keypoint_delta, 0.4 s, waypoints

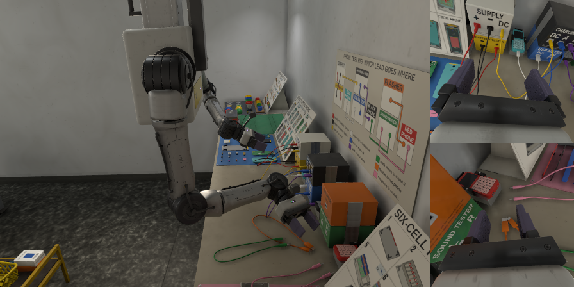R 251 610 773, 44 44 -78, -87 1 -49, 50. L 183 513 1264, 90 43 -6, -7 0 -100, 94. Base. Camera 681, -2 37 93, 100 6 0

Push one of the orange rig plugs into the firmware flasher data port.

R500504501500500501500499501 L500500500 B500500500
